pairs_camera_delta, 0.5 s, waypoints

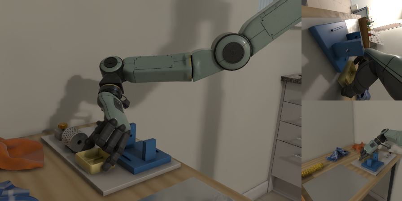R -138 143 763, -51 84 -18, 64 22 -74, 59, tips 20 2 149, 20 108 150, 8 53 89, -14 49 80. Camera 378, 5 -96 -26

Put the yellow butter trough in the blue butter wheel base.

grip=-19 thumb thumb_x=+0 thumb_y=+12 thumb_z=+0 index index_x=+0 index_y=-12 index_z=+0 middle middle_x=+0 middle_y=+0 middle_z=-4 ring ring_x=+0 ring_y=+0 ring_z=-4
